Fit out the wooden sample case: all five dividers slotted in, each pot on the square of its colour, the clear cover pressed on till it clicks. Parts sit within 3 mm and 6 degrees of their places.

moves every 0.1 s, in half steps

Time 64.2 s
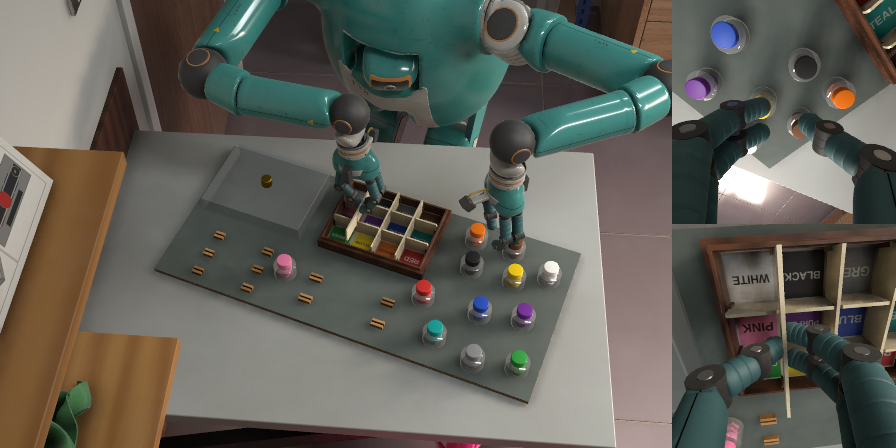C552 R503876555508600497591491460000t500493645i512507646m488507646e431823589 L562857522499600500464500593022t500520645i512481647m488481647e630802553

R500512500
R500510500
R500510500
R500510500
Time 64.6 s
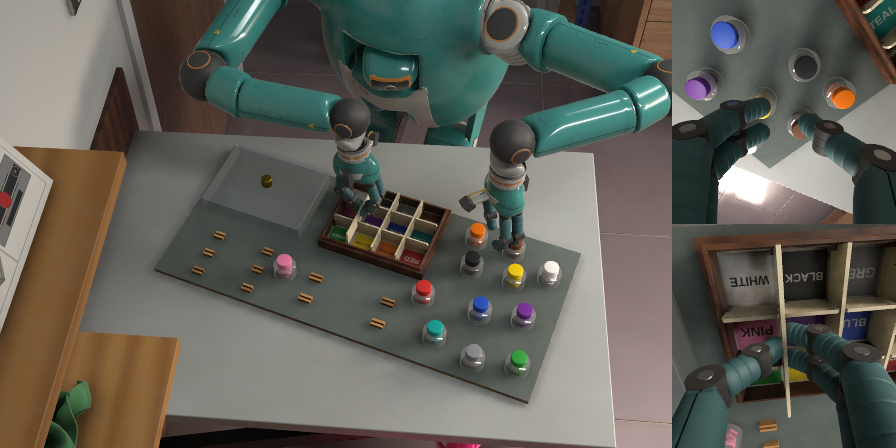C552 R503878555508600497591491460000t500493645i512507646m488507646e431825590 L562857522499600500464500593022t500520645i512481647m488481647e630802553

R500512500
R500512500
R500512500
R500512500
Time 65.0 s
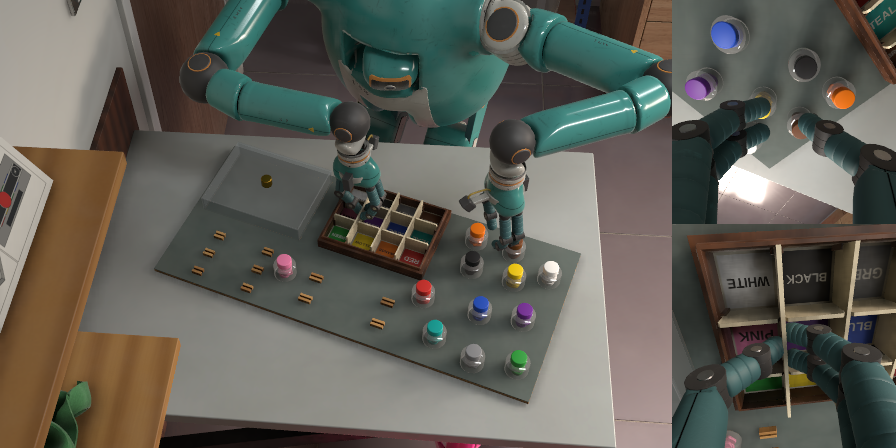C552 R503881555508600497591491460000t500493645i512507646m488507646e431826590 L562857522499600500464500593022t500520645i512481647m488481647e630802553

R500512500
hold
R500502500
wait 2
Rt500519490i500485493m500485493 L522510497t500506501i500494500m500494500
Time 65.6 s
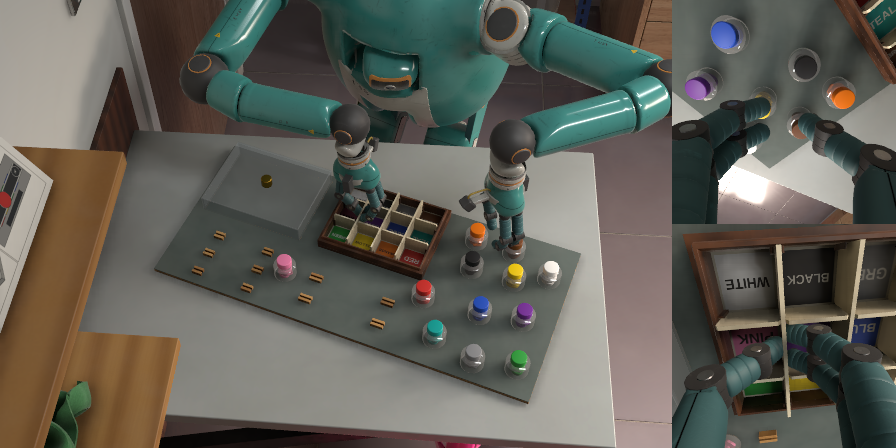C552 R503882555508600497591491460000t500493645i512507646m488507646e431827590 L562857522499600500464500593022t500520645i512481647m488481647e630802553

R500500500t500505498i500496499m500496499 L546522494t500510501i500490500m500490500
Rt500499500i500501500m500501500 L570530491t500509500
Rt500498500i500502500m500502500 L582536490
Rt500497499i500503499m500503499 L586544490500500498500
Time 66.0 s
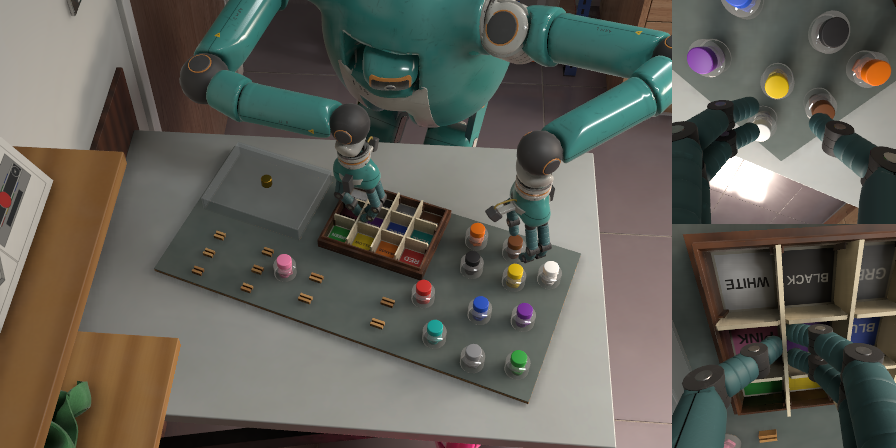C552 R503882555508600497591491460001t500491645i512509647m488509646e431827590 L575863520499600500464500593040t500529646i512472647m488472647e636795563

R500498500t500495500i500505500m500505500 L580548490
R500482500t500489500i500510500m500510500 L556546493
R500458500m500508500 L534540496
R498434498t500494500i500506500m500505500e502456496 L516524499
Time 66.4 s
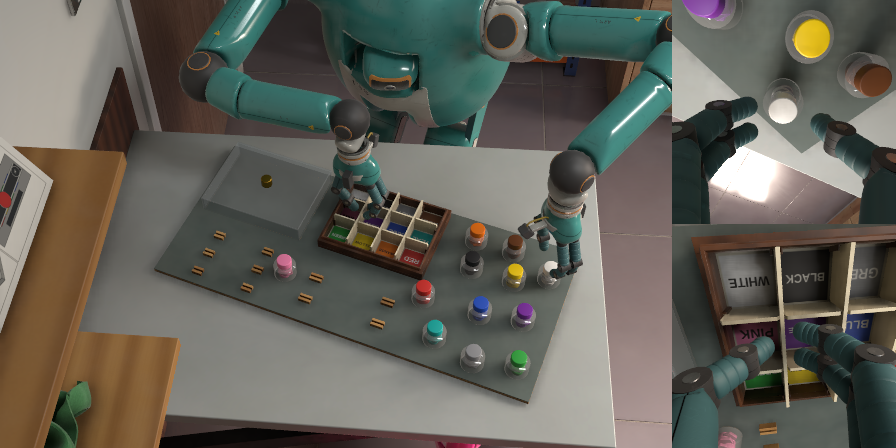C552 R503878555508600497591491460018t500482645i512517646m488517646e431825590 L588873519500600500464500593041t500530645i512471647m488471647e637790568

R490420496e496448500 L504508500
R460432492e475460513
R427454487
R409476484
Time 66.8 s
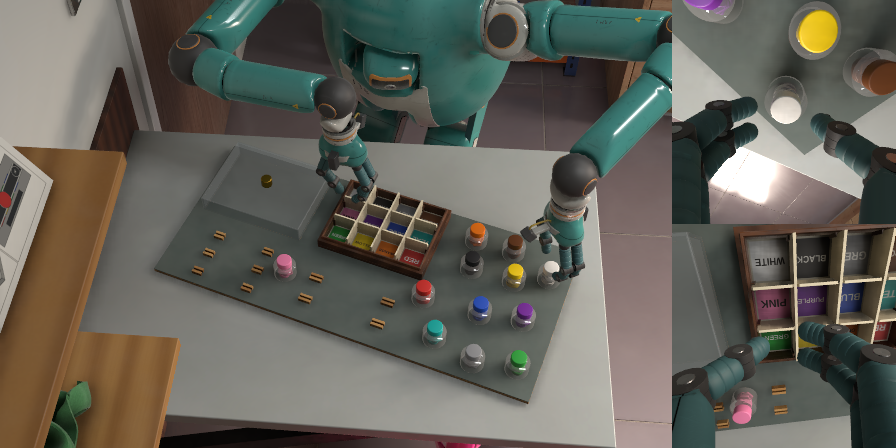C552 R495864553508600497591491460022t500480645i512519646m488518646e425816592 L589874519500600500463500593041t500530645i512471647m488471647e637790568

R401488483
R403494483
R403494483
R403494483
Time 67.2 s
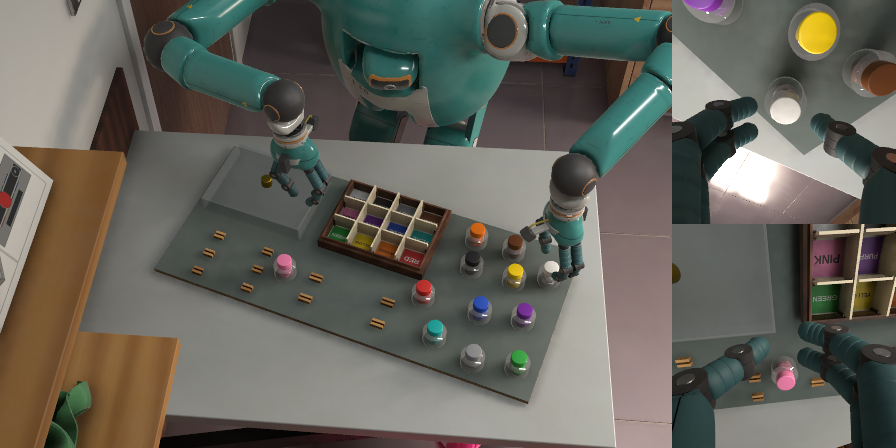C552 R476861549509600497591491460022t500480645i512519646m488518646e414816601 L589874519500600500463500593041t500530645i512471647m488471647e637790568

R401494483
R401494481
R403494481
R401494483e477488525
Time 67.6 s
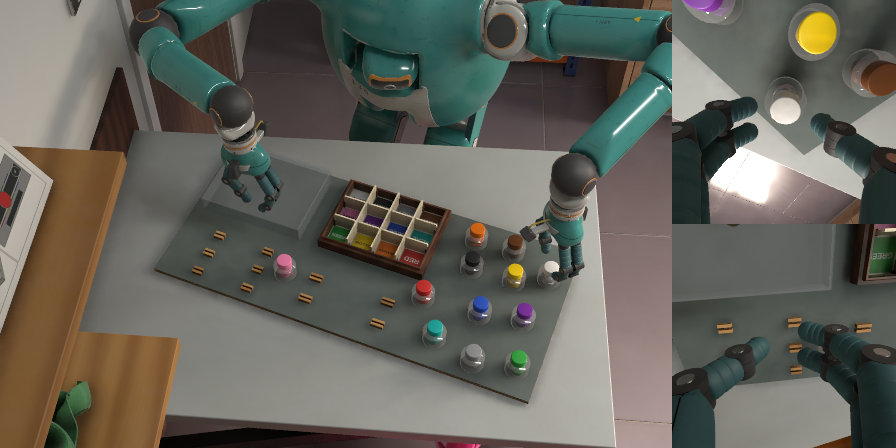C552 R452860545509600497591491460022t500480645i512519646m488518646e406816609 L589874519500600500463500593041t500530645i512471647m488471647e637789568

R401492483e479486525
R403492483500500502500
R407494482
R423496486
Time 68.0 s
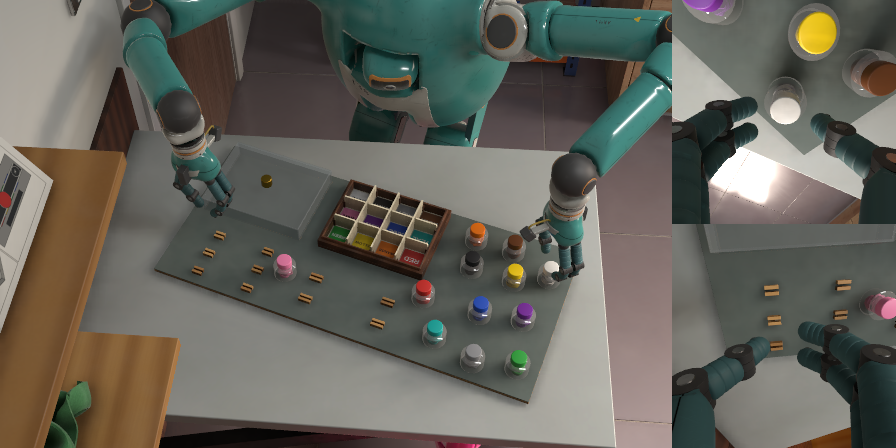C552 R430858541508600497591491460022t500480645i512519646m488518646e403814613 L588874519500600500463500593041t500530645i512471647m488471647e637790568

R443498491
R470498495
hold
hold
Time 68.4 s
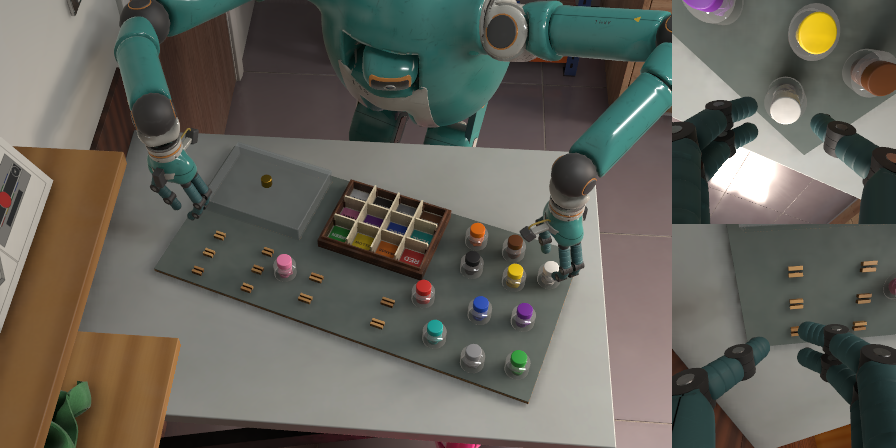C552 R423858539508600497591491460022t500480645i512519646m488518646e402813613 L588874519500600500463500593041t500530645i512471647m488471647e637790568

R502500500500500500500
L500502500t500496500i500505500m500505500
L498510502t500495500i500506500m500506500
L498520502
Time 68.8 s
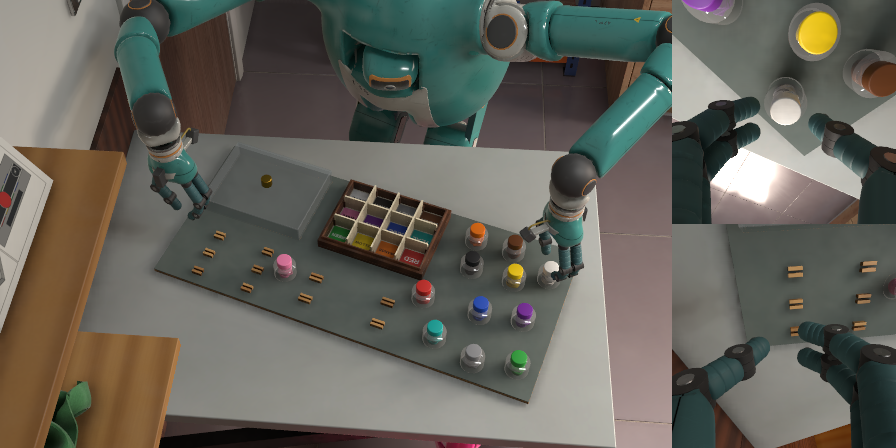C552 R423858539508600497591491460022t500480645i512519646m488518646e402813613 L588875519500600500463500593035t500527645i512475647m488475647e637790568

L498524502t500495500i500506500m500506500
L498522504t500495500i500506500m500506500
L498514502t500495500i500506500m500506500
Lt500495500i500506499m500506499
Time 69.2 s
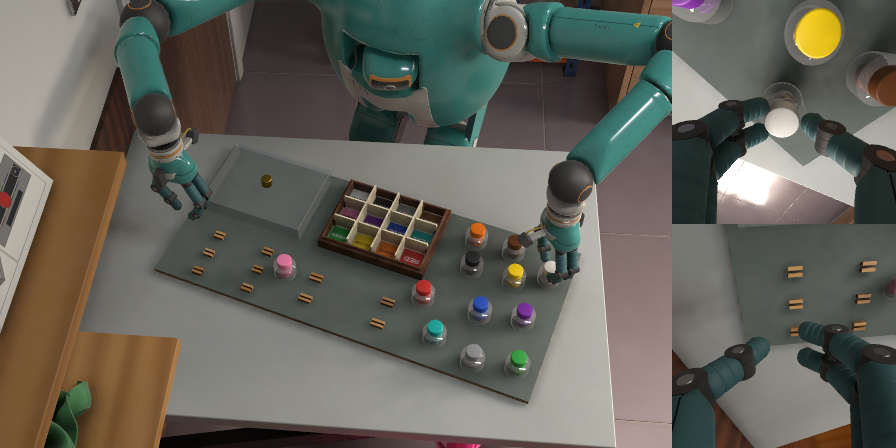C552 R423858539508600497591491460022t500480645i512519646m488518646e402813613 L588879519500600500464500593025t500522645i512480647m488480647e637792567

Lt500495500i500506499m500506499
Lt500498499i500502499m500502499
Lt500494497i500505498m500505498
Lt500490496i500507497m500507497
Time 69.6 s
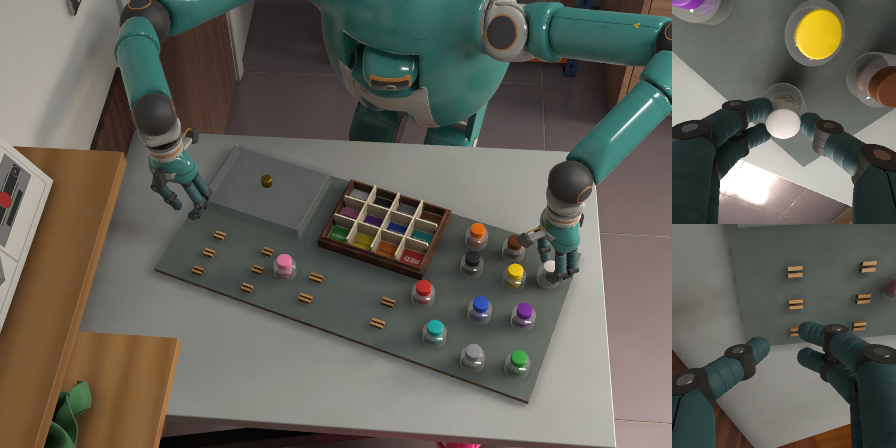C552 R423858539508600497591491460022t500480645i512519646m488518646e402813613 L588879519500600500463500593021t500521646i512483647m488483647e637792567

Lt500489496i500508497m500508497
L500496500
L500480500
L498458500
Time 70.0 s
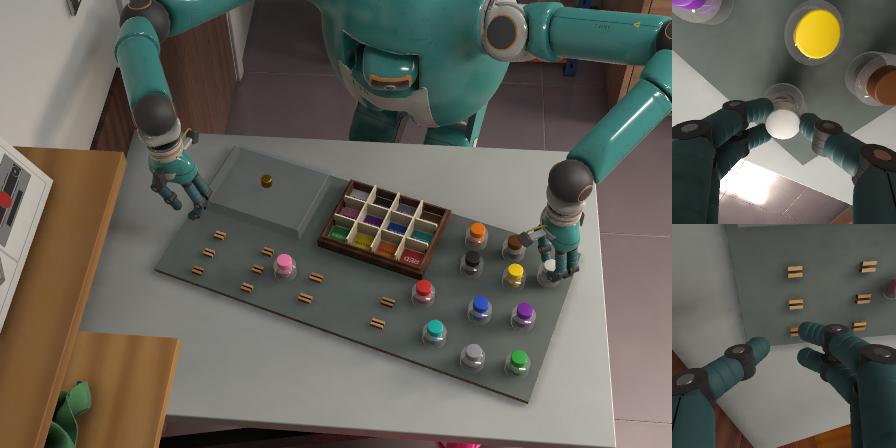C552 R423858539508600497591491460022t500480645i512519646m488518646e402813613 L588879519500600500463500593019t500519645i512484646m488483646e637791567

L490432504
L477420513
L449440528
L424468542
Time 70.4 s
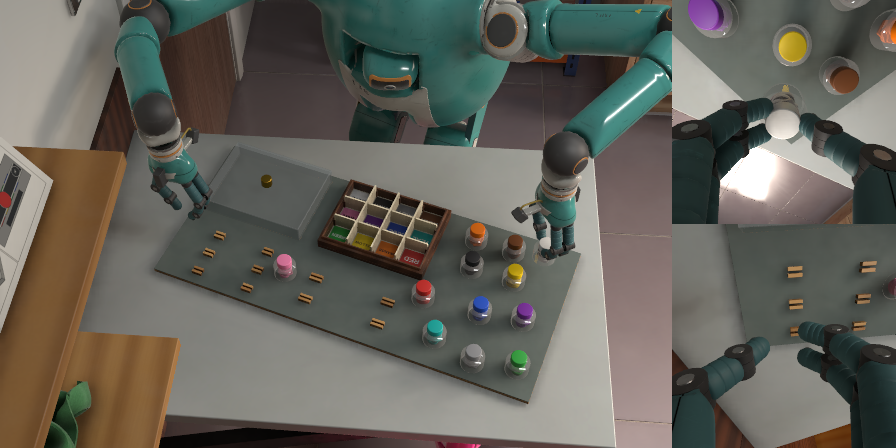C552 R423858539508600497591491460022t500480645i512519646m488518646e402813613 L582863523500600500464500593019t500519645i512484646m488483646e637788570

L408488548
L404496551
L406500552e469562429
L406500550500498502500e452562424
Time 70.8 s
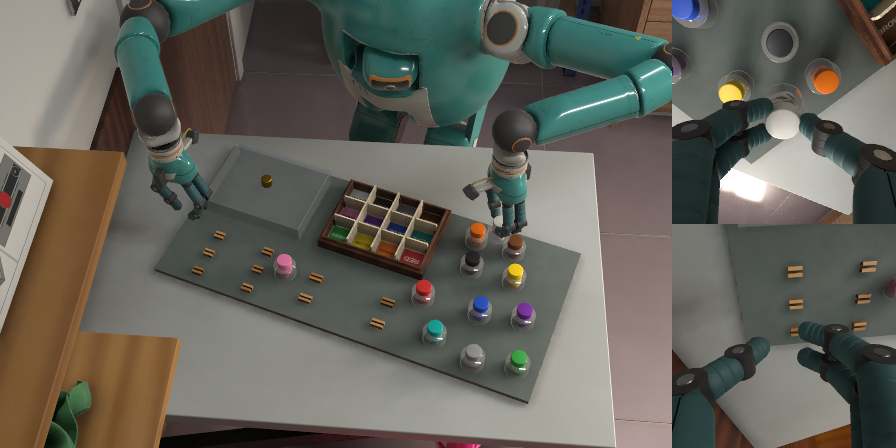C552 R423858539508600497591491460022t500480645i512519646m488518646e402813613 L563862534501600500464500593019t500519645i512484646m488483646e633800557

L404500553
L406500552
L406500552
L406500552
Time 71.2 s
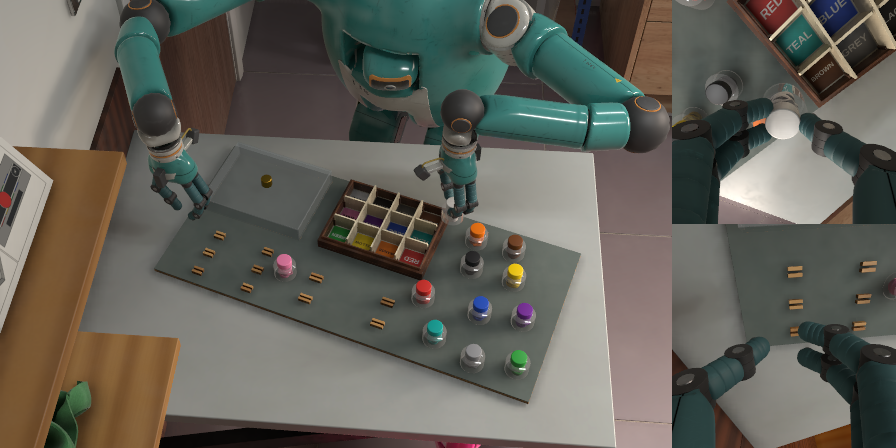C552 R423858539508600497591491460022t500480645i512519646m488518646e402813613 L542862545500600500463500593019t500519645i512484646m488483646e616813539

L406500552
L406500552502500502500
L408500552e378512468
L406500554e377486478
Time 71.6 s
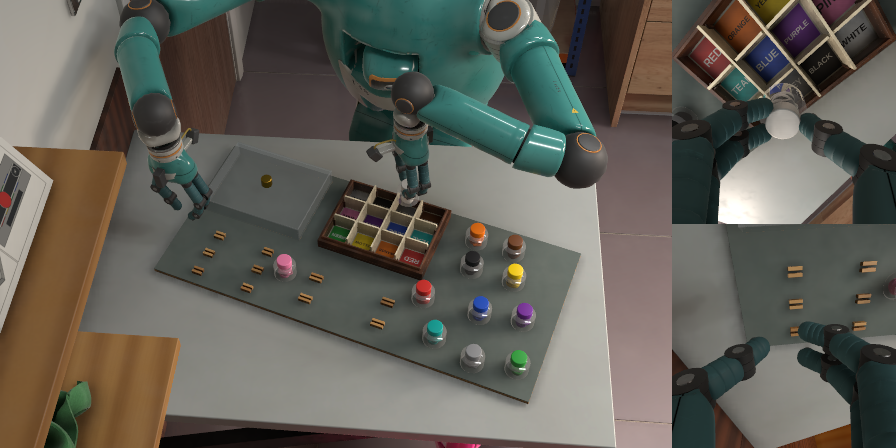C552 R423858539508600497591491460022t500480645i512519646m488518646e402813613 L522862556500600500463500593019t500519645i512484646m488483646e589820529

L408502552e381482488
L412504550
L434516537
L459526522
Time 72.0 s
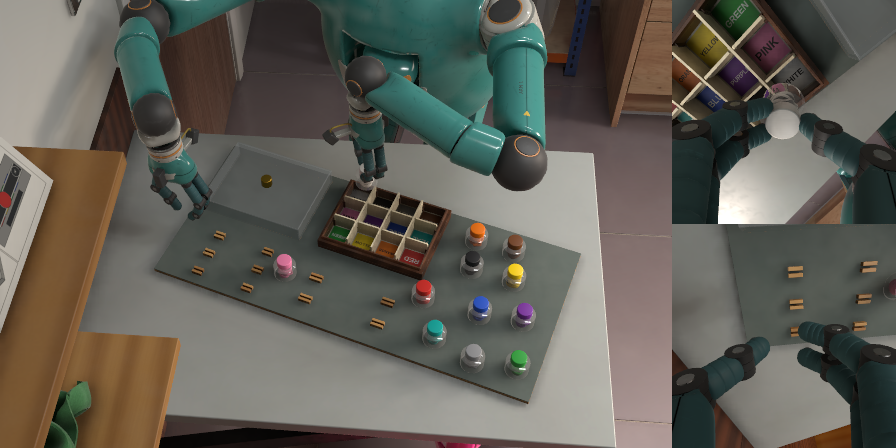C552 R423858539508600497591491460022t500480645i512519646m488518646e402813613 L504863566500600500463500593019t500519645i512484646m488483646e566819527

L482520511
L496508504
hold
L500500500
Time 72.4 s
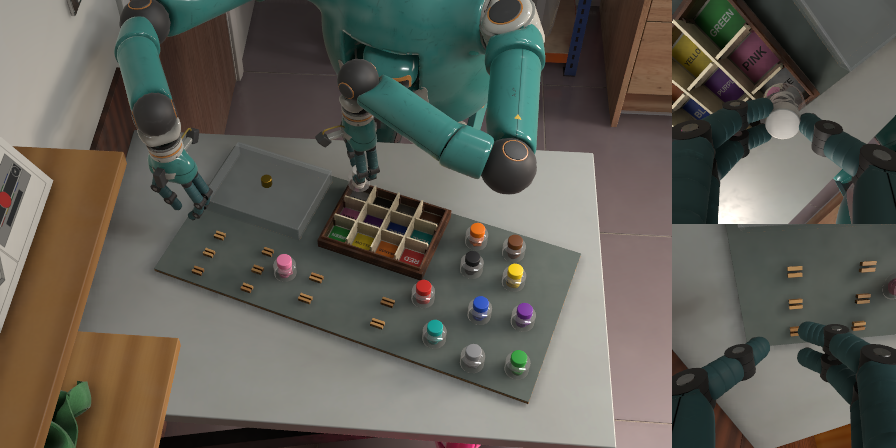C552 R423858539508600497591491460022t500480645i512519646m488518646e402813613 L502866568500600501463499593019t500519645i512484646m488483646e563821528

L500500498
L500512498
L502524498
L502530500
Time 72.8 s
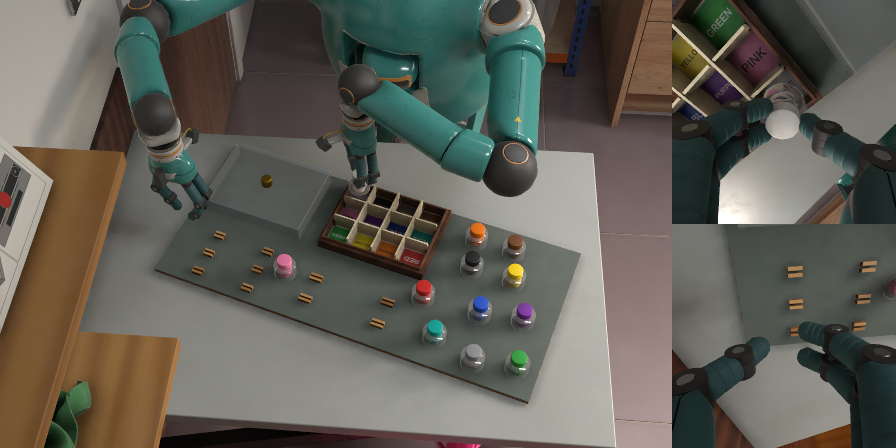C552 R423858539508600497591491460022t500480645i512519646m488518646e402813613 L502870567500600501463499593019t500519645i512484646m488483646e564822528

L500528500
L500528500
L500526500
L500526500
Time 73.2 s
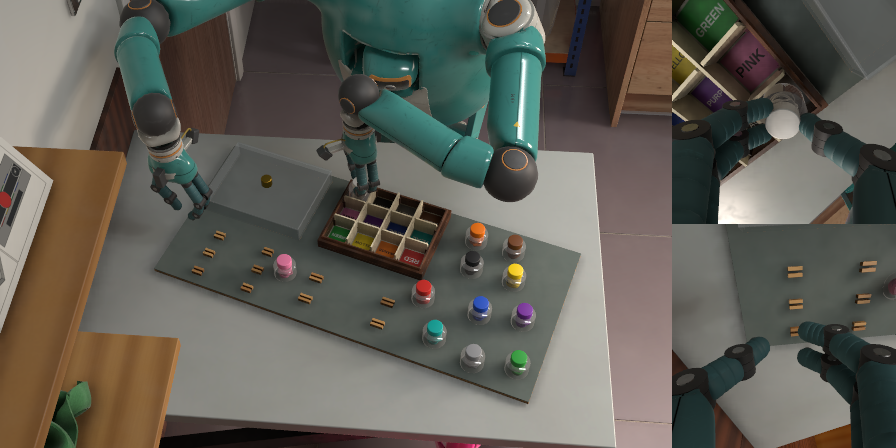C552 R423858539508600497591491460022t500480645i512519646m488518646e402813613 L502876567500600501463499593019t500519645i512484646m488483646e564826528

L500526500
L500514500
L500504500
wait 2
L500500500t500495498i500503499m500504499
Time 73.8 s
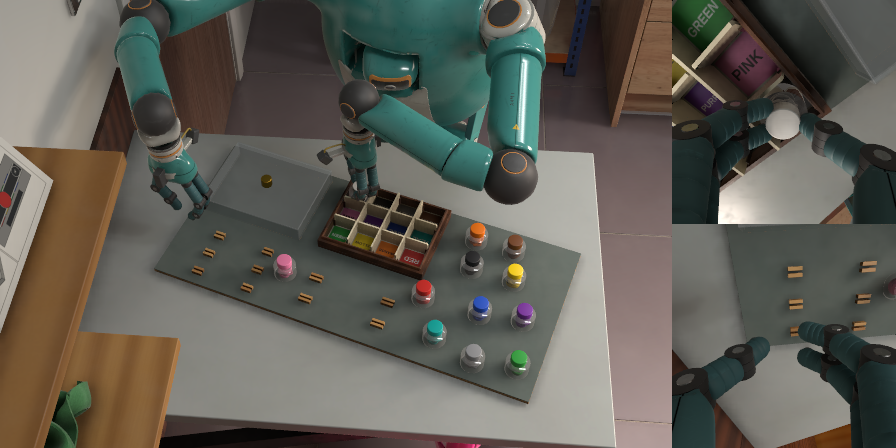C552 R423858539508600497591491460022t500480645i512519646m488518646e402813613 L502878567499600501463499593019t500519645i512484646m488484646e565828528

Lt500499500i500501500m500501500
Lt500502500i500498500m500498500
Lt500503500i500497500m500497500
Lt500504500i500496500m500496500
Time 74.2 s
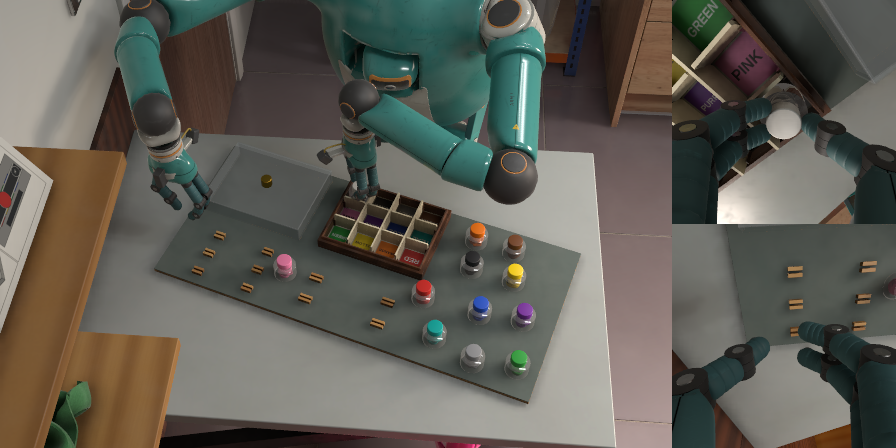C552 R423858539508600497591491460022t500480645i512519646m488518646e402813613 L502878567499600501463499593023t500522645i512482646m488482646e565828528

L500496500t500508500i500490500m500490500
L500482498i500487500m500487500
L496464494m500486500
L477458473i500495500m500494500
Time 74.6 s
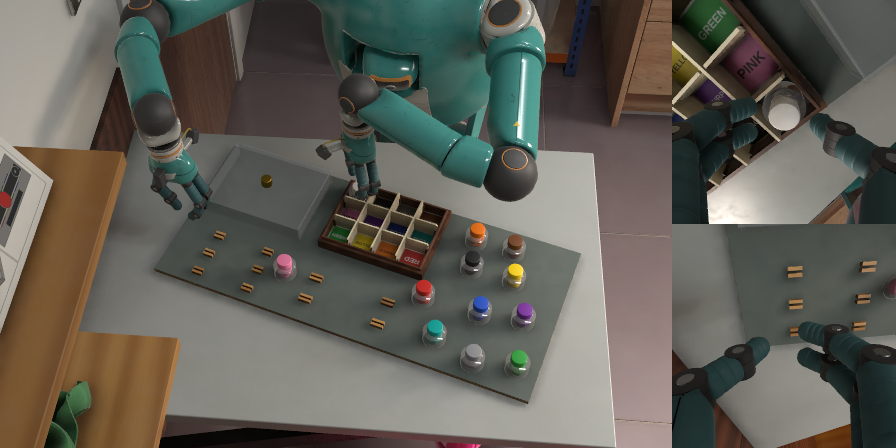C552 R423858539508600497591491460022t500480645i512519646m488518646e402813613 L501873566499600500463499593043t500530645i512470646m488469646e564826528

L458464450i500500501m500500501
L443480437
L437494429i500501500
L434500427498500498500m500501500
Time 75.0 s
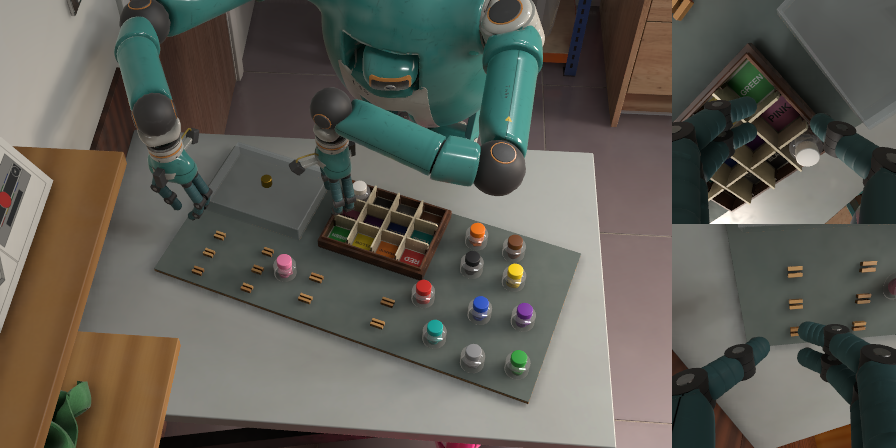C552 R423858539508600497591491460022t500480645i512519646m488518646e402813613 L488869552500600501463499593042t500530645i512471647m488471647e559823528

L434500425
L434500427
L436502427
L434506425
